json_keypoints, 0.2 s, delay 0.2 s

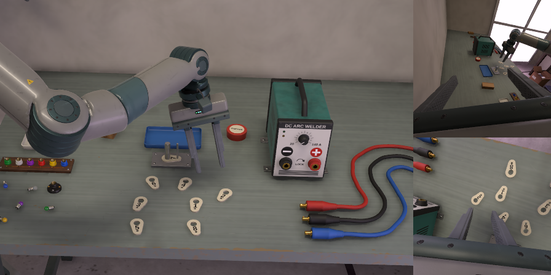R 510 -676 74, 6 -22 -97, -76 62 -19, 46. L 508 -62 313, 32 -87 -37, -82 -45 34, 128. Camera -372 -1409 964, 62 53 -58, 66 -75 3
{"right": {"points": [502.5, -650.0, 191.0, 535.6, -696.9, 80.5, 484.9, -655.8, 67.9]}, "left": {"points": [468.9, 42.5, 357.0, 446.6, -95.5, 338.6, 568.7, -29.1, 287.7]}}

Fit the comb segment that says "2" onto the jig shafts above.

{"right": {"points": [513.5, -709.0, 175.4, 507.2, -750.5, 58.2, 485.5, -687.7, 55.9]}, "left": {"points": [469.0, 42.6, 356.9, 446.7, -95.4, 338.6, 568.8, -29.0, 287.8]}}
